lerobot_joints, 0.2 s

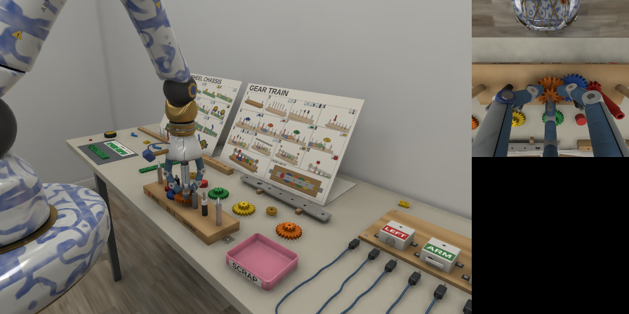R joints 10 28 16 125 -16 29 -41, 425 28 58, -1 0 -100, 51 86 0, 24, tips 0 -21 146, 17 10 146, -16 10 146. Torso joints 536. Base. Camera 65 -557 415, 62 69 -37, 74 -67 1
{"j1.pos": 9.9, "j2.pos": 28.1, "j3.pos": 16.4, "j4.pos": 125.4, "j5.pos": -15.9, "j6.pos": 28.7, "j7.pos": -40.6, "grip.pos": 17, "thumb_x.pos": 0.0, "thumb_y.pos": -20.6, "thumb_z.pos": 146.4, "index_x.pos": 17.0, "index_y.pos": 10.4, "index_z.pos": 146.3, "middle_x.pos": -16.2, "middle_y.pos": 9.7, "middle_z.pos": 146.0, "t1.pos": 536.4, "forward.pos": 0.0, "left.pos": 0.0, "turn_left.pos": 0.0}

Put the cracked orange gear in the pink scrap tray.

{"j1.pos": 10.8, "j2.pos": 26.1, "j3.pos": 17.4, "j4.pos": 125.3, "j5.pos": -14.8, "j6.pos": 30.8, "j7.pos": -41.4, "grip.pos": 6, "thumb_x.pos": 0.0, "thumb_y.pos": -12.6, "thumb_z.pos": 143.2, "index_x.pos": 7.3, "index_y.pos": 3.5, "index_z.pos": 141.1, "middle_x.pos": -7.4, "middle_y.pos": 4.1, "middle_z.pos": 141.8, "t1.pos": 536.5, "forward.pos": 0.0, "left.pos": 0.0, "turn_left.pos": 0.0}
